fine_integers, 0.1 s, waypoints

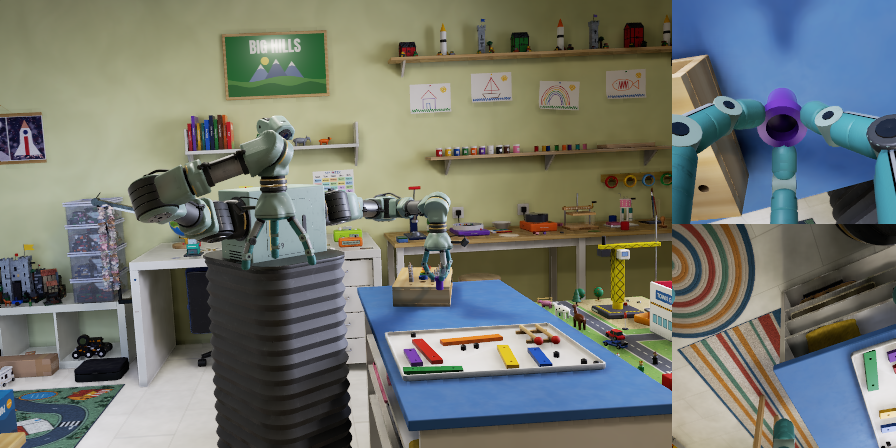R 443 -274 331, 0 0 -100, 0 100 0, 142, tips 0 -82 147, 71 41 147, -71 41 147. L 195 538 131, 0 0 -100, 87 -49 1, 27, tips 0 21 146, 20 -11 146, -18 -10 146. Base. Camera 1598 -1043 557, -77 63 -11, 63 77 -5
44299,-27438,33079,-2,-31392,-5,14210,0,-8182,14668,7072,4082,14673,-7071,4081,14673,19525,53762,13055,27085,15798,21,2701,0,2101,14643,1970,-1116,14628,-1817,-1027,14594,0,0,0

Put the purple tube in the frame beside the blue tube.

44318,-27435,33104,2,-31405,-13,14210,0,-8180,14669,7068,4079,14675,-7068,4079,14675,15402,55766,13845,28051,14088,-18,1312,0,1363,14345,1135,-560,14258,-976,-557,14212,21,7,0
